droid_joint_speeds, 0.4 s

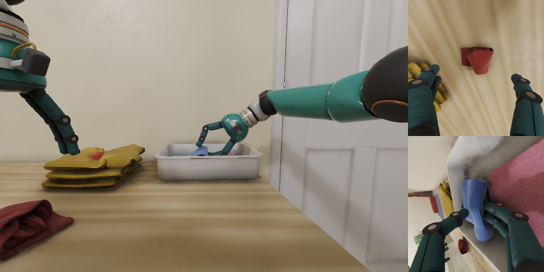R joints 100 29 -37 32 102 -71 107, 729 -2 855, 13 79 -59, -4 -60 -80, 26, tips 0 -22 146, 12 21 147, -12 21 147. L joints 135 92 -100 125 106 -80 36, 423 266 900, 1 0 -100, -93 36 -1, 126, tips 0 75 145, 12 -73 147, -12 -73 147. Torso joints 364. Base. Head 0 6. Camera 185 0 950, 99 0 -10, 0 -100 0

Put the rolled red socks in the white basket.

[-0.01, 0.05, 0.02, 0.03, 0.00, -0.04, 0.00, 0.72, 0.000, -0.004, 0.000, 0.000, 0.003, 0.000, 0.000, 0.007, 0.000, 0.00, 0.00, 0.00, 0.00, 0.00, 0.00, 0.00, 0.00, 0.000, 0.000, 0.000, 0.000, 0.000, 0.000, 0.000, 0.000, 0.000, 0.000, 0.000, 0.000, 0.000, 0.00, 0.00]
